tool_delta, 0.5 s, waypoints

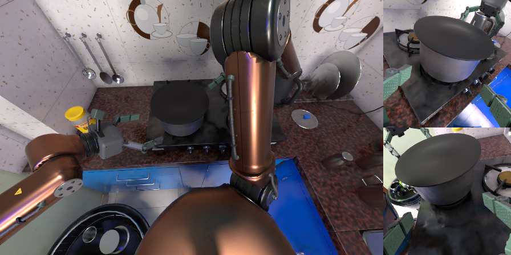R 103 433 440, -76 61 -21, -26 0 96, 138. L -158 432 287, 61 50 61, 71 0 -70, 138. Camera 667, 0 83 55, 100 0 0

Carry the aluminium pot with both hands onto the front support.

done
